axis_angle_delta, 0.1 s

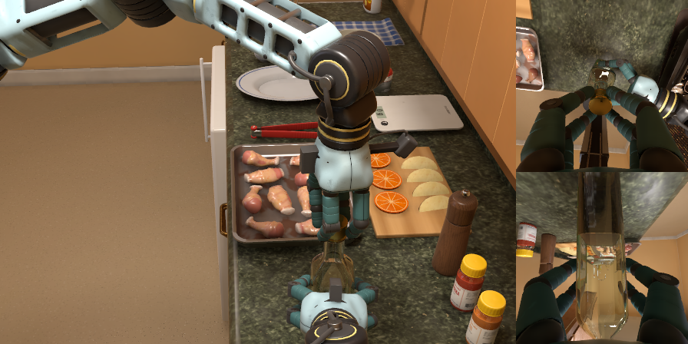R 570 25 156, 13 86 -50, -99 14 -1, 54, tips 19 -36 130, 19 34 131, -19 34 131, -19 -36 131. L 567 27 288, 0 0 -100, 12 -99 0, 15, tips 19 13 132, 19 -18 131, -19 -14 132, -19 12 131. Camera 441 -542 797, 4 80 -59, 100 -5 -1

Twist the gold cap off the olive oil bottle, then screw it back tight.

right position: -0.1 0.0 -0.1; rotation: 0.02 1.00 0.00 0.3; gripper: 3.9; thumb: 0.0 3.3 -1.1; index: 0.0 -4.9 -2.3; middle: 0.0 -4.8 -2.3; ring: 0.0 4.9 -2.2
left position: 0.0 -0.1 0.0; rotation: 0.00 0.01 1.00 11.5; gripper: 0.0; thumb: 0.0 -2.0 -1.2; index: 0.0 3.3 -1.8; middle: 0.0 3.4 -2.1; ring: 0.0 -2.9 -1.8
